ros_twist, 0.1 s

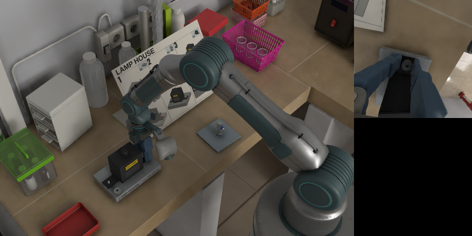R 571 191 47, -16 -1 -99, -98 -9 16, 28. Camera -258 677 1328, 53 -39 -75, -60 -80 0

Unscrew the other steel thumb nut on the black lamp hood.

twist: {linear: {x: -0.032, y: -0.012, z: 0.001}, angular: {x: 0.00, y: 0.00, z: 0.00}}
gripper: {position: 0.028}
